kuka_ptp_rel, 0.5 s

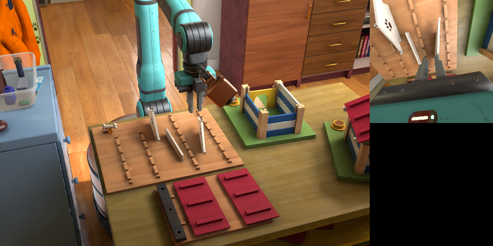R joints 9 -9 108 1 80 0, 558 -80 142, 0 1 -100, 16 99 1, 17. Camera 1525 -630 839, -73 39 -56, 47 88 -1

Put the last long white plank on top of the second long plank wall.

PTP_REL {A1 5.83, A2 1.97, A3 4.98, A4 0.00, A5 -6.64, A6 -6.98}
